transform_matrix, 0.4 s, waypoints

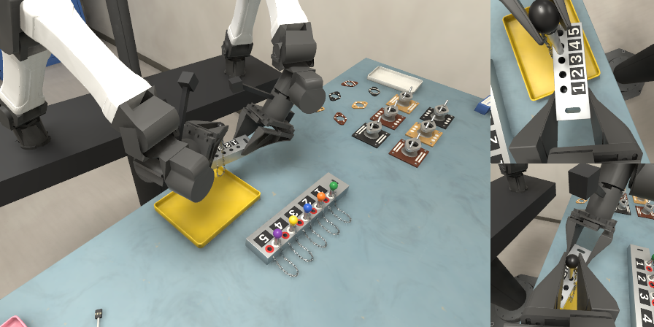R 401 1 175, -29 86 -43, 95 32 -1, 16. L 399 55 99, -6 -50 -87, -99 11 1, 40. Camera 835 -305 565, -56 48 -68, 62 78 4
right matrix: -0.126 0.949 -0.289 0.401 0.410 0.316 0.856 0.001 0.903 -0.010 -0.429 0.175; gripper: 0.016
left matrix: -0.095 -0.993 -0.064 0.399 -0.861 0.114 -0.496 0.055 0.500 0.008 -0.866 0.099; gripper: 0.040

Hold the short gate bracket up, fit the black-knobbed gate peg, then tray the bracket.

right matrix: -0.129 0.946 -0.296 0.403 0.407 0.323 0.854 0.022 0.904 -0.010 -0.427 0.172; gripper: 0.006
left matrix: -0.095 -0.993 -0.063 0.399 -0.861 0.114 -0.496 0.055 0.500 0.007 -0.866 0.099; gripper: 0.030
